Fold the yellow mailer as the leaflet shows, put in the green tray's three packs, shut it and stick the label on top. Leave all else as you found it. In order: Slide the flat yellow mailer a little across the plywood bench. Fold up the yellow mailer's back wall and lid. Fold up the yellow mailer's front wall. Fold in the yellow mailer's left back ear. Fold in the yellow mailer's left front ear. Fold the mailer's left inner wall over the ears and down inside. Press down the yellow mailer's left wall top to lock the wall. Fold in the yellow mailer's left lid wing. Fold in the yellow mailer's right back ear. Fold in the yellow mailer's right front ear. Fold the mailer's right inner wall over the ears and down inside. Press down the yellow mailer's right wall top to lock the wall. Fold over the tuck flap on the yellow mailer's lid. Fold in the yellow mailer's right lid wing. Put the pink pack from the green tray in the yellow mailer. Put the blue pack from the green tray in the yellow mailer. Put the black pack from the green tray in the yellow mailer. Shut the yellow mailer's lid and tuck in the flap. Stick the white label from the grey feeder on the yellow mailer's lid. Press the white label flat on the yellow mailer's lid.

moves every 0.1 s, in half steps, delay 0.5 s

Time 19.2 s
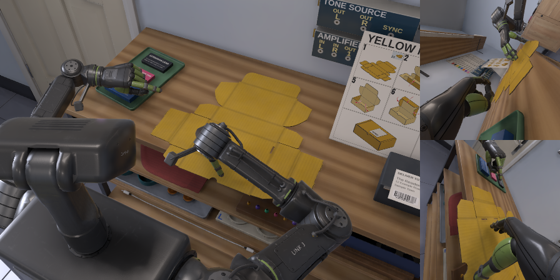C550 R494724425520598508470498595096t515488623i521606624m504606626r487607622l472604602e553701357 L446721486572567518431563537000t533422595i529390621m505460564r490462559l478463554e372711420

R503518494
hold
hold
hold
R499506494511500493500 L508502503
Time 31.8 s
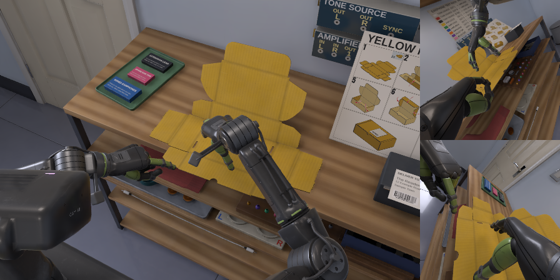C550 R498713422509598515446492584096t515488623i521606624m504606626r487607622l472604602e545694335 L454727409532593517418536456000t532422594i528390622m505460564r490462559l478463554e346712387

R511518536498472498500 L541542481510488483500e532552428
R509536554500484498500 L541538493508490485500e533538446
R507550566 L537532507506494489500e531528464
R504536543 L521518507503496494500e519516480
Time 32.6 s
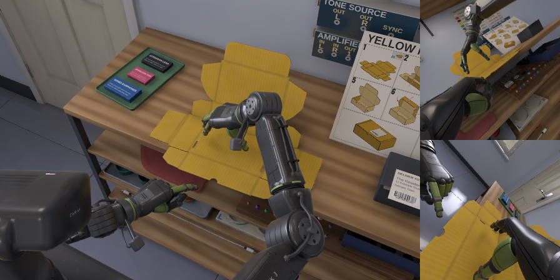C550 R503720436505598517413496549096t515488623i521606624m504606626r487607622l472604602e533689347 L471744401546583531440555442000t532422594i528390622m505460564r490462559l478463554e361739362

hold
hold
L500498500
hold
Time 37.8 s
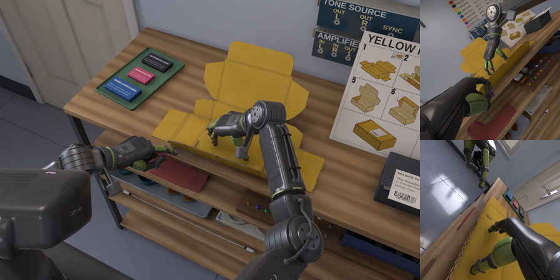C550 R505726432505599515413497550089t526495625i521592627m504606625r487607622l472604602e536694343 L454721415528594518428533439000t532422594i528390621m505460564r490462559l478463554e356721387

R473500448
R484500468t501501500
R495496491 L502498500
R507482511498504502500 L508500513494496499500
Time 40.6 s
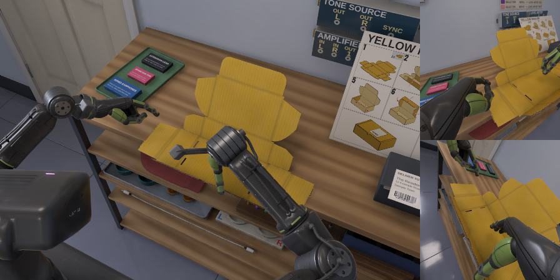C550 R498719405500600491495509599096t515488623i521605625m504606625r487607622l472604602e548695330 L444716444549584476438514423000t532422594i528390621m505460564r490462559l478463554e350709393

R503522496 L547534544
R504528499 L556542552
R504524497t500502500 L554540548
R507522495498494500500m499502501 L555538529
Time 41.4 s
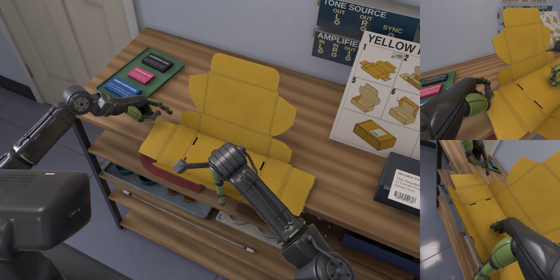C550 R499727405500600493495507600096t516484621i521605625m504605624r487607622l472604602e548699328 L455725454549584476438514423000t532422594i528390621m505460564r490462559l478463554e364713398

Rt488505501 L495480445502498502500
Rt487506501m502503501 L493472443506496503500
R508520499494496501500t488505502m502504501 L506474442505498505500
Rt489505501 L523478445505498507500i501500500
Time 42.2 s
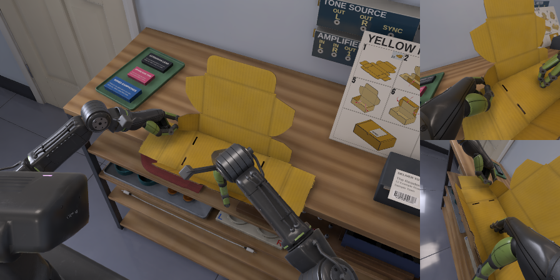C550 R500726405502600495483505598096t516480618i521605625m503604625r487607622l472604602e549698326 L464727441547586480439516422000t532422594i528390621m505460564r490462559l478463554e366717396

Rt495505501m502507500 L559520510503498504500
L537514511
Rt493505501m502506500 L508504503502500502500
Rt493506502 L478488485502502502500
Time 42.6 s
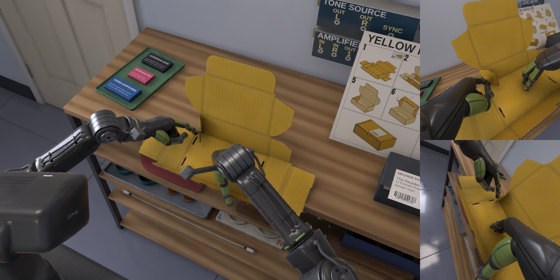C550 R500726405502600495482505598096t513480619i521605625m504604626r487607622l472604602e549698326 L473724431544588486440517422000t532422594i528390621m505460564r490462559l478463554e370718396

Rt494506502 L453474472502506500500i500497499
Rt495505501m502506499 L446480481504516503500i500498499
Rt494505501 L448492499505528505500i499500500
Rt499504502 L450498512505534505500
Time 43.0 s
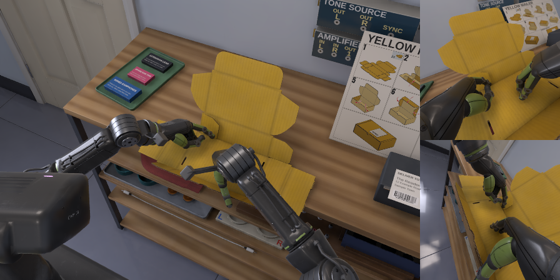C550 R500726404502600494482506598096t514479618i521605625m504606626r487607622l472604602e549698326 L482727431542590488441518421000t532422594i529393622m505460564r490462559l478463554e381720397

Rt502504502 L450498514508534503500
Rt501504502m500505500 L450496514508534503500
Rt501504501m499505500 L452498514508534503500
L454496514508532503500
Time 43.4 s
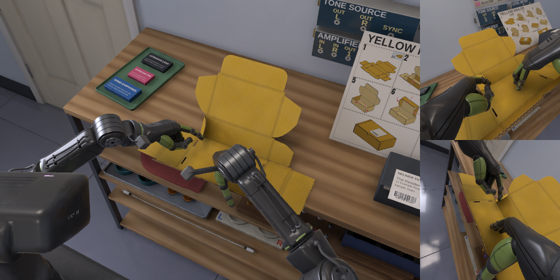C550 R501727405502600494482506598096t509484620i521605625m505607625r487607622l472604602e549699326 L473723427540591487434519427000t532422594i530389621m505460564r490462559l478463554e373718397

Rt501502501m499505500 L454498512508532503500
Rm499505500 L444500509510534501500
Rt502499501 L433504503512534500500
Rt502499500m499505500 L430506499512534500500
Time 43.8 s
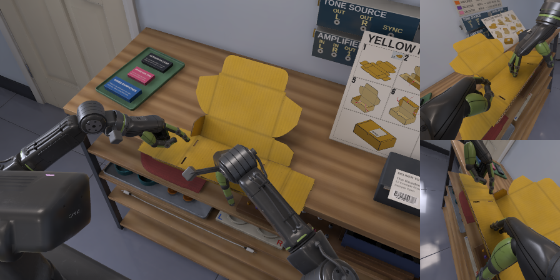C550 R501727405501600495482505598096t510488622i521605625m505607625r487607622l472604602e550699325 L460723430533593483415521451000t532422594i529390621m505460564r490462559l478463554e360711398

Rt503500500m499505500 L434510495512534500500
Rt504500500m499505500 L451520477512534498500
Rt503500500 L475530458511532495500
R502514498t501499500 L513532459506522497500
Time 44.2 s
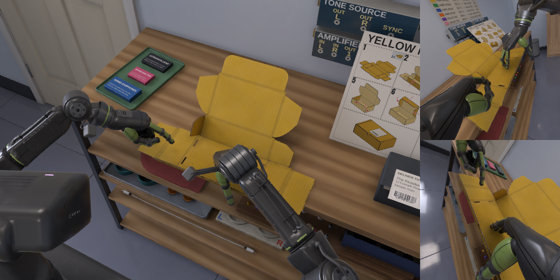C550 R501727405501600495481505598096t511489623i521605625m505607625r487607622l472604602e550699325 L447723432528594482406523476000t532422594i529390621m505460564r490462559l478463554e353707396

Rm499505500 L542524475502514498500
L549504511502508500500
L543486542502506502500
L546480546502508502500
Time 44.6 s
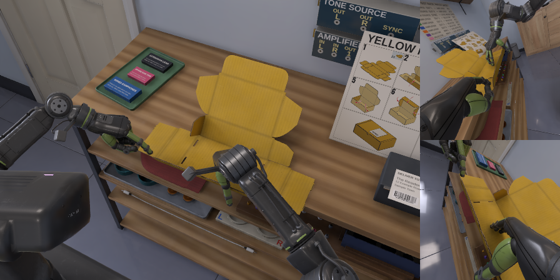C550 R501727405501600495481505598096t515488623i521605625m504607625r487607622l472604602e550699325 L436727427526595484404527503000t532422594i529390621m505460564r490462559l478463554e346707391

L555480540504510501500
Rm499502501 L562482522504510501500
L566486503504510503500
L561494482506510501500i500496498
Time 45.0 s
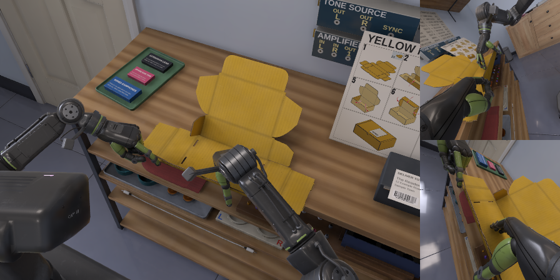C550 R501727405501600495481505598096t515487623i521605625m504608625r487607622l472604602e550699325 L445729428525595484404527511000t532422594i529391622m505460564r490462559l478463554e356710396

Rm500500501 L553500467506510501500
L539506453504510501500i500495498
Rm500499501 L523510449504510501500i500497499
Rm500499501 L509508465
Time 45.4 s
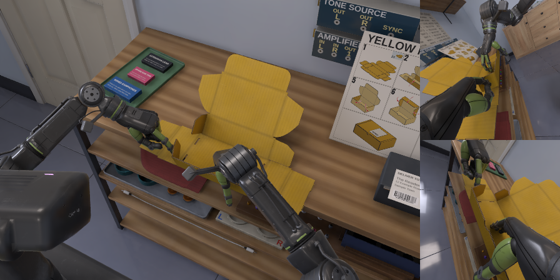C550 R501727405501600495481505598096t515487623i521605625m503609625r487607622l472604602e550699325 L456726434523596484405526518000t532422594i529393622m505460564r490462559l478463554e368709402

Rm500498501 L501500492
L488490527500494502500i502500500
Rm501497501 L473476551499488504500
Rt499501500m501496501 L456470547497478504500i502501501
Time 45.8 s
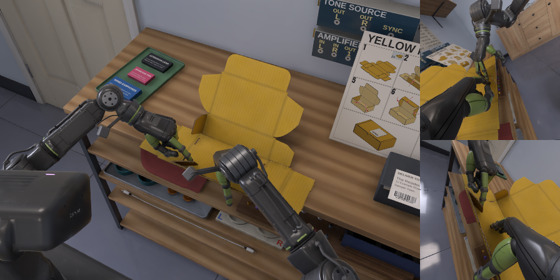C550 R501727405501600495481505598096t515487623i521605625m504609625r487607622l472604602e550699325 L466727426521597486407525527000t532422594i528389621m505460564r490462559l478463554e376710404

L446470525495468505500i500502501
Rt499502501m500496502 L451476504493464505500e435484487
Rm500496502 L461480493494464501500
R501512494492500499500t499501500m500495502 L468484486494464501500
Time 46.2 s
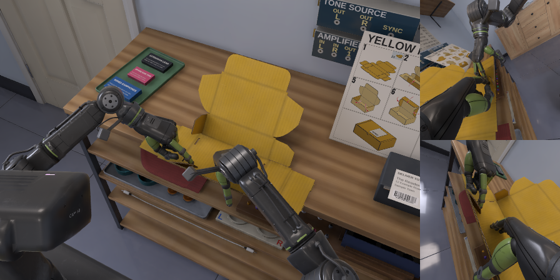C550 R501727405501600495481505598096t516487623i521605625m504609625r487607622l472604602e550699325 L465726427521597487406523525000t532422594i528388620m505460564r490462559l478463554e375711403

L472486486494464501500
Rm501494502 L474486486494466501500
Rt500499500m501494502 L474484484494466499500
Rm501493502 L476484483492464499500
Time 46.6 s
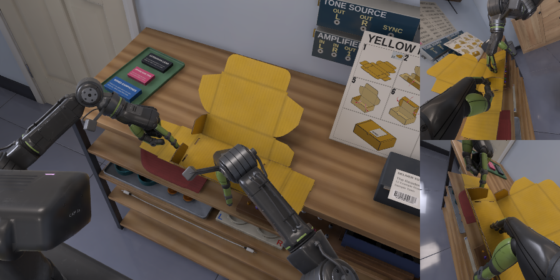C550 R501727405501600495481505598096t515488623i521605625m504609625r487607622l472604602e550699325 L453720432521597488402521498000t532422594i529390621m505460564r490462559l478463554e362706402

L478486487492464499500
L479490493494466497500
Rt501501500m501492502 L482492500497468492500
L485498506500468486500
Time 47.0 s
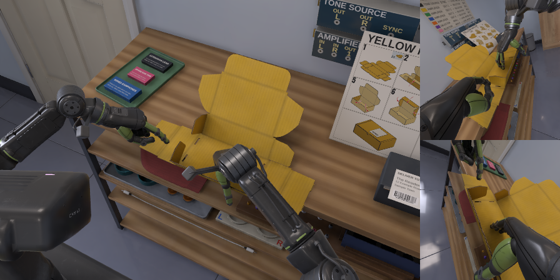C550 R501727405501600495481505598096t514489623i521605625m504608625r487607622l472604602e550699325 L448717429523597490406520474000t532422594i529390621m505460564r490462559l478463554e353704398

L488500515500468482500
Rm501491502 L490502517501470480500
L490502517502470482500
L492502517502470482500
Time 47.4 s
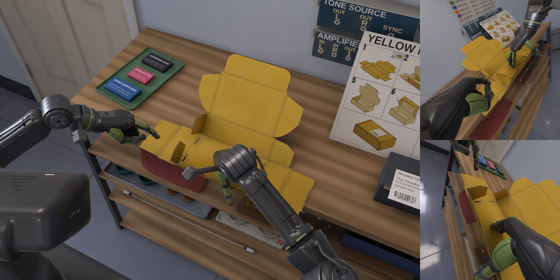C550 R501727405501600495482505598096t515487623i521605625m504608625r487607622l472604602e550699325 L442715428529595493419521446000t532422594i529390621m505460564r490462559l478463554e342700392

L494500517503470480500
Rm501490503 L496500518503468480500
L496500518502470482500
L496500512501482490500
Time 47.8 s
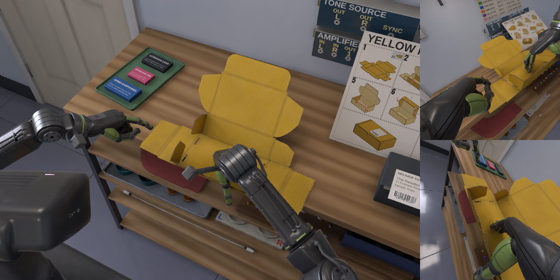C550 R501727405501600495482505598096t516488623i521605625m504608625r487607622l472604602e549699325 L440715431542591501435530430000t532422594i529390621m505460564r490462559l478463554e337700387

Rm501490502
hold
Rm501489502
hold
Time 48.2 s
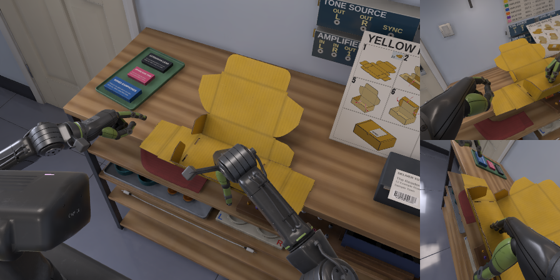C550 R501727406501600495482505598096t516488623i521605625m504608625r487607622l472604602e549699326 L439715437554583515462541417000t532422594i529390621m505460564r490462559l478463554e336709380

hold
L504498499
Rt499500500
hold
Rm501489501 L502498498
hold
Rm501488501
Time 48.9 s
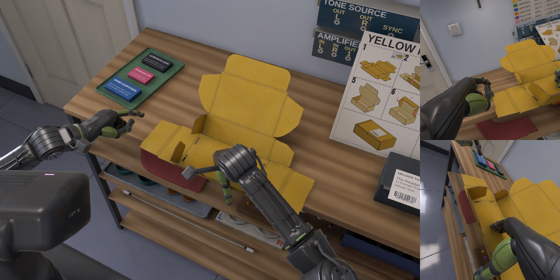C550 R501727406501600495482505598096t516488623i521605625m504607625r487607622l472604602e549699326 L438715437555582517464541416000t532422594i529390621m505460564r490462559l478463554e337710379

hold
Lt500505506i499501500m500501503
Rm501489502 Lt498524522i497502502m500502519r500503511l500500502
Lt490561532i494503502m499478551r499494542l501503524
Rm501489503 Lt485573524i494506503m499446556r496464561l498483549
Lt486562508i495503501m499435539r497436550l494444548
Lt491539497r499442522l491434524
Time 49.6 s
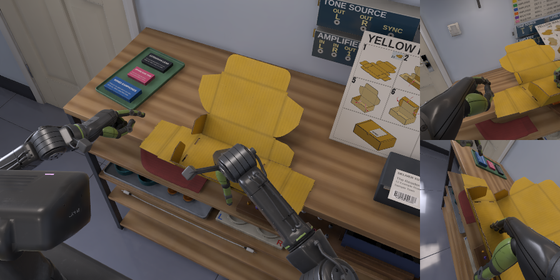C550 R501727406501600495481505598096t515488623i521605625m504606625r487607622l472604602e549699326 L439715437555582517464541416000t532422594i529390621m505460564r490462559l478463554e337710380

Lt496519496i499499500m500478500r501468502l497453500
Lr500484497l500480493
Lr500491498l501492496
hold
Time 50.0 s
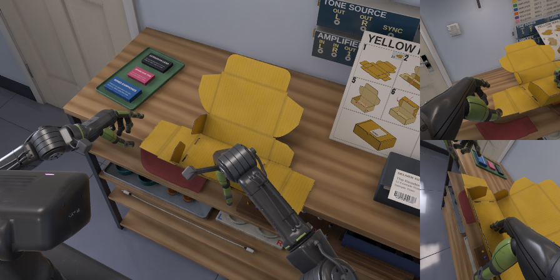C550 R501727406501600495481505598096t515488623i521605625m504606625r487607622l472604602e549699326 L439715437555582517464541416073t519493627i522395624m504415625r487432621l476447604e337710380

Lr500498500
Rm500490502 L503500506
L506508531504496497500
L511516558509494491500
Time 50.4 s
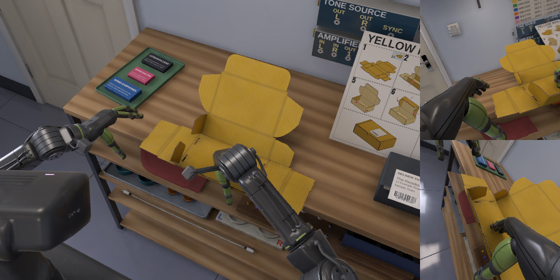C550 R501727406501600495482505598096t515488623i521605625m504606625r487607622l472604602e549699326 L439715437555582517464541416096t515512623i521394624m504394625r488397622l472399604e337710380

L513522568511494491500
L512526562513492492500
Rm501490502 L510548534513490494500
L509566505513492496500
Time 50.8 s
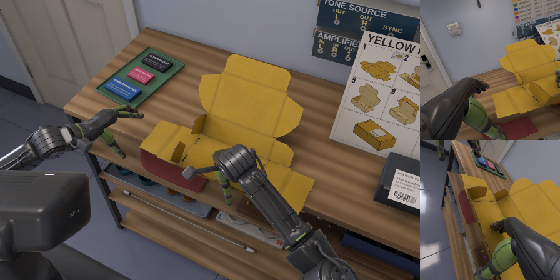C550 R501727406501600495481505598096t515488623i521605625m504606625r487607622l472604602e549699326 L439716441555581518466543416096t515512623i521394624m504394625r488393622l472396602e339712380

L519548494
L527516493500498500500
L529488498488502500500
L524474499476508501500
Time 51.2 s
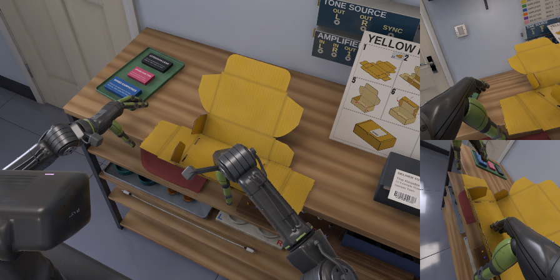C550 R501727406501600495481505598096t515488623i521605625m504606625r487607622l472604602e549699326 L442721453559576527472551418096t515512623i521394624m504393625r488393622l472396602e344717381

L522464503472512498500
L521464507472512496500
Rm502492501 L523468511474510497500t503498501
L522474515478508497500
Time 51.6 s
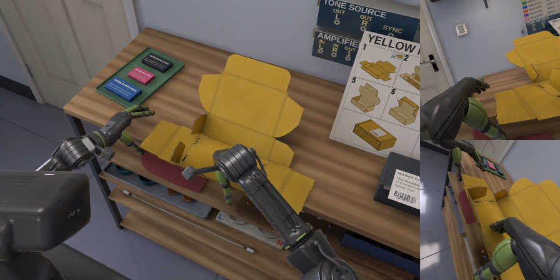C550 R501727406501600495481505598096t515488623i521605625m504606625r487607622l472604602e549699326 L446730453559575530475553419096t515512623i521394624m504394625r488393622l472396602e351727375

Rm502493501 L522478515480508495500t503497501
Rm502494502 L522480515482508496500t503496501
Rm502495502 L528478518482506496500
L534476517480506495500t502497501
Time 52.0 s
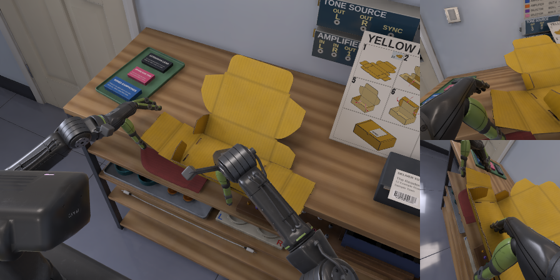C550 R501727406502600495482505598096t515488623i521605625m503604625r487607622l472604602e549699326 L451722453562578507467534412096t514514622i521394624m504393625r488393622l472396602e353717388

Rm503496502 L534476515480506497500t501499501
Rt500501500 L534478515480506497500
Rm503497502 L536482517480504497500
Rt500502500 L538484517480504497500
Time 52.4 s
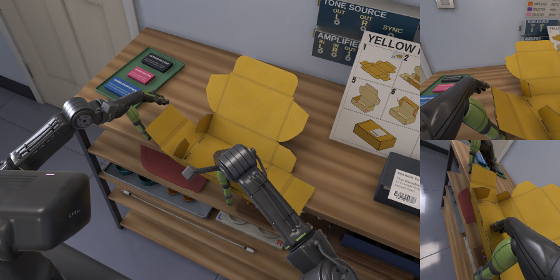C550 R501727406502600495482505598096t515488623i521605625m503604625r487607622l472604602e549699326 L455718456564576493463523410096t516512623i521394624m504393625r488393622l472396602e357714394

Rt500503500m503498501 L540486517482504500500t501500500
L540488517482504500500t501500500
Rt500502501m502499501 L537492513478502501500
Rt500502501m502499501 L533498510473500503500t501500500
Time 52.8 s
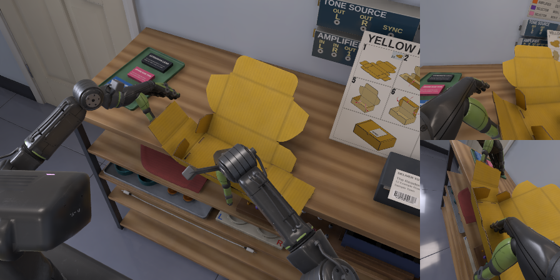C550 R501727406502600495482505598096t515489623i521605625m504604626r487607622l472604602e550699325 L464713460565572476458508409096t516511623i521394624m504393625r488393622l472396602e370710402

L531500508473500505500
Rm502500501 L529502506475500503500
Rt500500499 L528502502478500501500t502499500
L527502497478500501500
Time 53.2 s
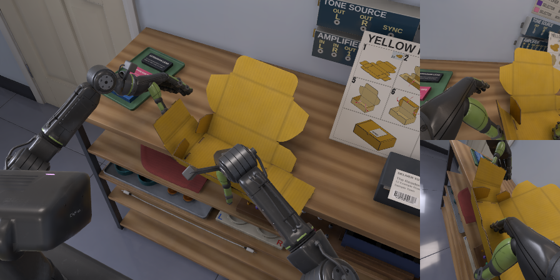C550 R501727405502600495482505598096t516491623i521605625m504604625r487607622l472604602e550699325 L473711463564567463455494411096t515512623i521394624m504393625r488393622l472396602e382706407

Rt499500500m502500501 L525502493478500499500
Rt499498501m502501501 L521504493482500500500t502499500
Rt499497501 L513500496490500501500t502498500
Rt500497500 Lt502497500
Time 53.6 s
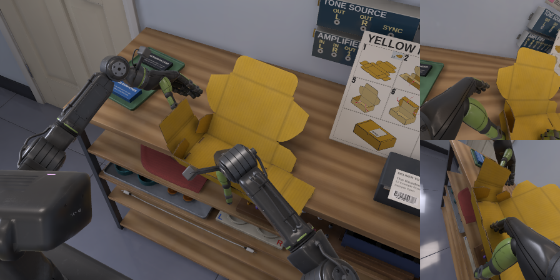C550 R501727405502600495482505598096t516493624i521605625m504605625r487607622l472604602e550699325 L479712464563560450455475414096t515512623i521394624m504393625r488393622l472396602e392701410

R497514496t500498499m502501501 Lt501496501
Rt500498499 Lt502496501
Rm502502501 Lt501497501
L500500500
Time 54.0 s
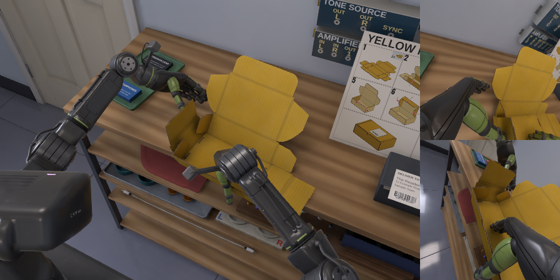C550 R501727405502600495482505598096t515490624i521605625m504605625r487607622l472604602e550699325 L484712462562552442454464419096t516512623i521394624m504394625r488393622l472396602e398698411

L498500502
Rt499502501
L498498502t500499500
hold
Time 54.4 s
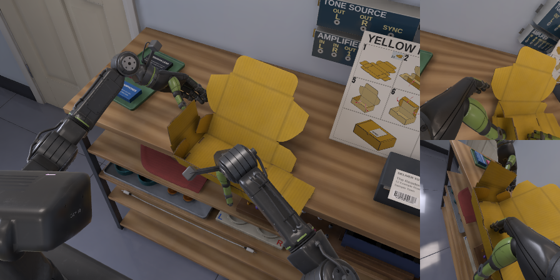C550 R501727405502600495482505598096t515486622i521605625m504605625r487607622l472604602e550699325 L484712462562552442454464419096t516508623i521394624m504393625r488393622l472396602e398698411

Rm502503500
hold
Rm502504500
hold
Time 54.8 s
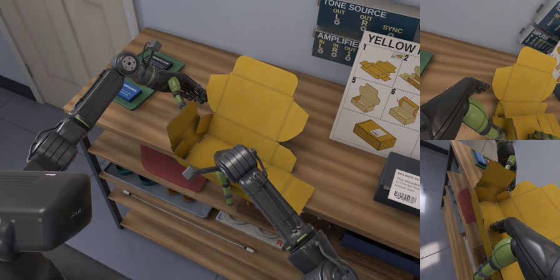C550 R501727405502600495482505598096t515488623i521605625m504605626r487607622l472604602e550699325 L483712463562552442454464418096t516508623i521394624m504393625r488393622l472396602e398698411

hold
R501514496492490501500 L531498492495508493500
R504514497492482499500 L556496485491512489500
R506514499492482499500m502504501 L542490473499504490500
R504514499492484501500t500499500 L507486465511492491500
R503514496492484501500 L489488460515488492500
R504514499492482499500m501505500 L487488462515488494500
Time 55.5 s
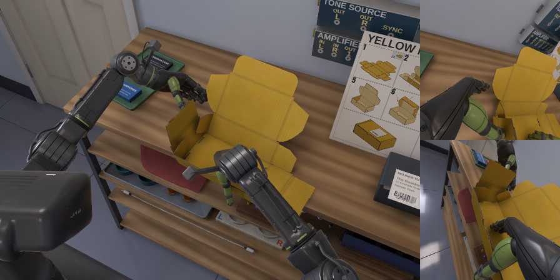C550 R501727405502600495481505598096t515488623i521605625m504605625r487607622l472604602e550699325 L484712463562552441454464419096t516508623i521394624m504393625r488393622l472396602e401697411

R504514499492484499500m502505500 L490492466515488496500
R502514498492490499500t499501501 L492494469516488498500i501500500
Rm502506500 L492494469518488500500
R501514496t498501500m502506499 L492494469520482499500
